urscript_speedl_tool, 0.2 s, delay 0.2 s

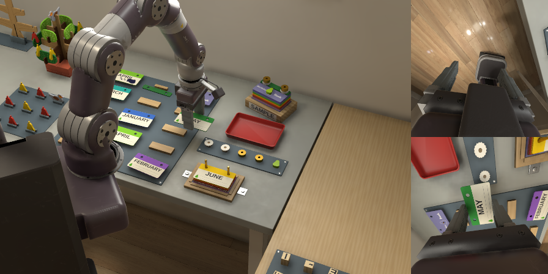R -64 1168 1319, 0 100 2, -44 2 -90, 55. L -814 1135 1230, 0 100 0, 94 0 35, 94. Base. Camera 1235, -2 69 73, 100 3 0

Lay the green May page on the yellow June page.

speedl(in_tool([0.168, 0.183, -0.015, -0.01, -0.01, -0.07]), a=5) # right
rq_move(119) # right
speedl(in_tool([0.000, 0.000, 0.000, 0.00, 0.00, 0.00]), a=5) # left
rq_move(0) # left
set_base([0.000, 0.000, 0.00])
